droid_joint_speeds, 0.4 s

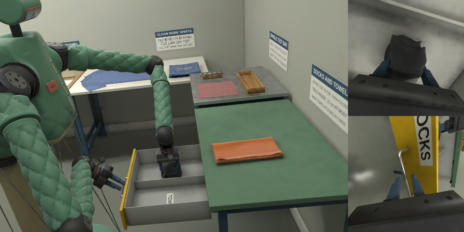R joints 35 39 -111 132 -28 -99 13, 353 -74 734, 76 0 -65, 65 0 76, 28. L joints 73 29 -114 107 63 -65 -1, 589 32 713, 0 1 -100, -100 -1 0, 71. Torso joints 765. Base. Camera 709 -1234 1617, -5 90 -43, 99 0 -11

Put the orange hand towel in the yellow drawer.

[0.10, -0.02, 0.38, 0.31, 1.05, -0.09, -0.18, 0.69, 0.07, 0.02, 0.01, 0.08, 0.05, -0.04, 0.02, 0.19, 0.001, 0.000, 0.000, 0.000]
